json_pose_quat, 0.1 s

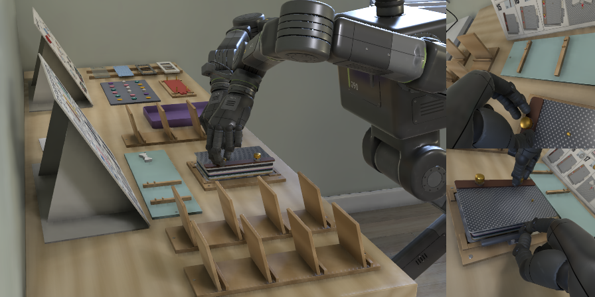R 380 -130 16, -21 24 -95, 69 72 3, 0, tips 32 78 94, 29 110 121, 5 40 64, -10 37 59, -22 38 55. L 451 34 50, 0 0 -100, -71 -70 0, 21, tips 15 -29 124, 23 -64 125, 6 -65 125, -10 -40 66, -22 -39 60. Base. Camera 825 1295 531, -27 -90 -33, -96 29 0
{"right": {"position": [0.380, -0.130, 0.016], "rotation": [0.144, -0.366, -0.917, -0.072], "gripper": 0.000, "thumb": [0.032, 0.078, 0.094], "index": [0.029, 0.110, 0.121], "middle": [0.005, 0.040, 0.064], "ring": [-0.010, 0.037, 0.059], "little": [-0.022, 0.038, 0.055]}, "left": {"position": [0.451, 0.034, 0.050], "rotation": [0.001, -0.923, 0.386, -0.001], "gripper": 0.021, "thumb": [0.015, -0.029, 0.124], "index": [0.023, -0.064, 0.125], "middle": [0.006, -0.065, 0.125], "ring": [-0.010, -0.040, 0.066], "little": [-0.022, -0.039, 0.060]}, "base": [0.000, 0.000, 0.000]}

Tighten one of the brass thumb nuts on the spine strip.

{"right": {"position": [0.379, -0.132, 0.013], "rotation": [0.147, -0.369, -0.916, -0.063], "index": [0.025, 0.102, 0.124]}, "left": {"position": [0.452, 0.034, 0.049], "gripper": 0.018, "thumb": [0.015, -0.031, 0.124], "index": [0.023, -0.062, 0.125], "middle": [0.006, -0.063, 0.125], "ring": [-0.010, -0.040, 0.065], "little": [-0.021, -0.040, 0.060]}}
